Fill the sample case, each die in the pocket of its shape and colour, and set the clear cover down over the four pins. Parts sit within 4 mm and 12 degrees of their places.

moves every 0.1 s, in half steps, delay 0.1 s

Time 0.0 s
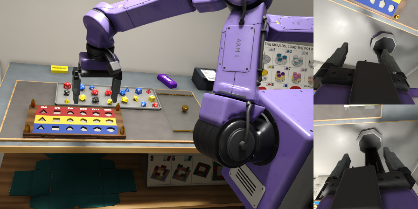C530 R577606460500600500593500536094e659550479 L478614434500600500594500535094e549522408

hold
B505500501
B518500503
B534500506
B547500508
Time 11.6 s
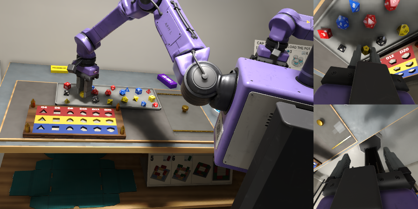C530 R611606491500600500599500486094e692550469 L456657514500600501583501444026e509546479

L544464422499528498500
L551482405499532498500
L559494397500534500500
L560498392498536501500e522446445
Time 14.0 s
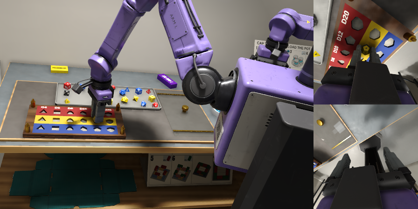C530 R611606491500600500599500486094e692550469 L475660479500600500551500414026e509530460

hold
hold
hold
hold
L500500500500500500510
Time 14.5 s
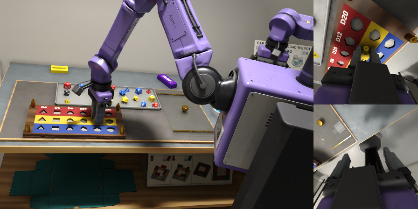C530 R611606491500600500599500486094e692550469 L475661479500600501551501414026e508531461

L500500500500500500507
hold
hold
L500492500
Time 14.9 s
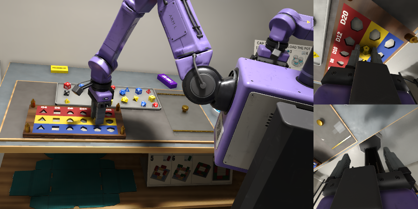C530 R611606491500600500599500486094e692550469 L475661479500600501551501414033e508531461

L500482500
L499464503500496500500
L498448510500488500500
L494446528500474500500
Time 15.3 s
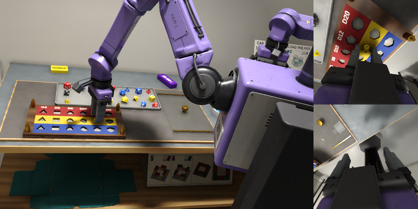C530 R611606491500600500599500486094e692550469 L475658480500600501552501415033e510530460

L486458554500456500500
L479476579499440498500
L474490602499432498500
L470496615500428500500
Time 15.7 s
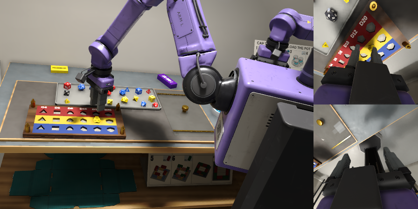C530 R612606491500600500599500486094e692550469 L473652488500600500571500429033e516528463

L469498622500426500500e523554582
L470498624500426500500e519560580
L471500626502424499500e515566575
L471500626502424499500
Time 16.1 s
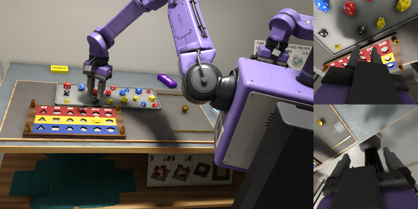C530 R611606491500600500599500486094e692550469 L468651507500600499593500463033e519536475

L468500625503424501500
L469504622501426502500
L472508614501426502500
L476516596502432499500
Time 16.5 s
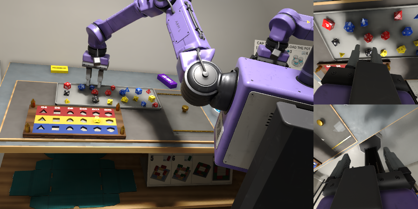C530 R611606491500600500599500486094e692550469 L463652526500600500600500503033e520547486

L481522574502442499500
L485522547502458499500
hold
L495506509501488502500
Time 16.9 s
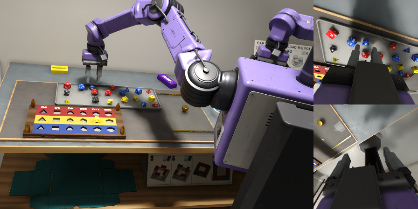C530 R611606491500600500599500486094e692550469 L460655538501600500595500533033e517559491

hold
hold
hold
hold
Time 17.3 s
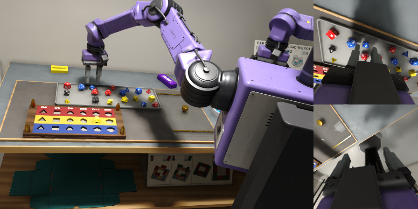C530 R611606491500600500599500485094e692550469 L460655539500600500593500536033e517561491

L500512500
L501522502
L501532502
L501534502
L501530502
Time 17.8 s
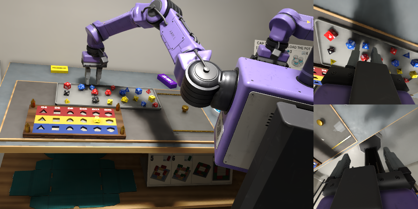C530 R611606491500600500599500486094e692550469 L460658539500600500593500536033e516562492

L500524500
hold
hold
hold
